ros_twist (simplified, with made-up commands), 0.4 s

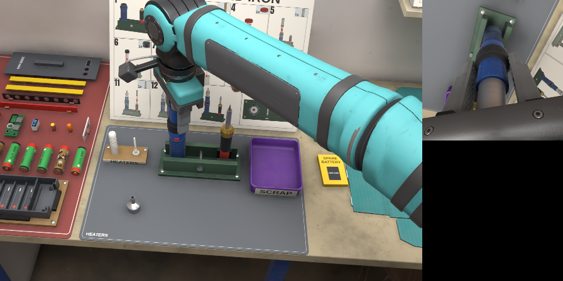R 793 29 141, 0 0 -100, 99 -17 0, 37. Camera 291 373 814, 49 -42 -77, -60 -80 5

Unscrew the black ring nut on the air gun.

twist: {linear: {x: 0.000, y: 0.000, z: 0.001}, angular: {x: -0.01, y: 0.00, z: 2.06}}
gripper: {position: 0.027}
